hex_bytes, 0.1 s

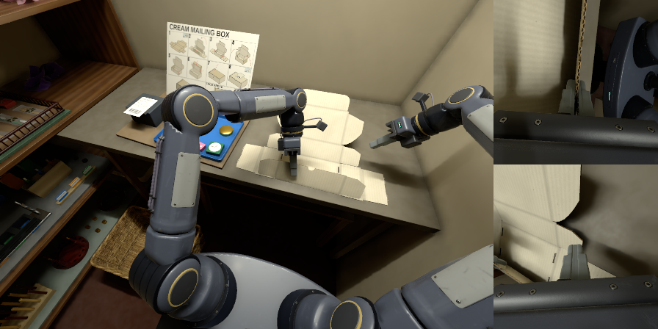R 422 455 437, -40 87 29, 92 39 10, 0. L 155 511 366, 11 82 -56, -25 -52 -82, 3. Base. Head 16 52. Camera 546, 0 79 61, 100 0 0

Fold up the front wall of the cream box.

8027F086780D855906FFF8068477FD9987F087AFFA800800800800800
